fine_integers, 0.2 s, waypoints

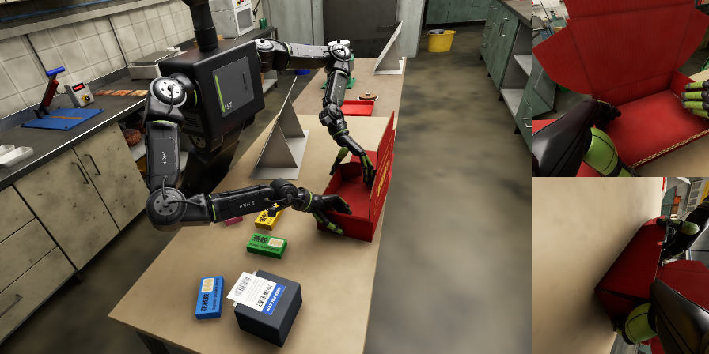R 500 -87 803, 72 -2 -69, -9 99 -13, 6, tips 14 36 123, 20 57 125, 4 57 125, -13 56 121, -27 54 109. L 433 121 840, 5 -50 -87, -99 -13 2, 96, tips 16 13 122, 21 -101 125, 4 -102 125, -10 -102 121, -31 -106 101. Base. Camera 782 -686 1455, -55 62 -56, 80 59 -14
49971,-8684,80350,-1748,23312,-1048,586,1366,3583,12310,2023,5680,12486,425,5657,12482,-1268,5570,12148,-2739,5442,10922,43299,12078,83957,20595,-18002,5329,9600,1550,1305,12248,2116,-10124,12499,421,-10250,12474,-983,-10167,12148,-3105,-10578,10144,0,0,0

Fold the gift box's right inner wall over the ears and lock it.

50036,-8682,80235,-1834,23582,-1138,0,1565,4283,12110,2048,5101,12298,431,5437,12384,-1223,5486,12066,-2733,5436,10922,43551,12097,83793,20495,-17726,4932,5996,1556,-2255,12513,2014,-8764,12772,422,-9752,12535,-1300,-10351,12156,-2800,-10182,10342,10,-3,1
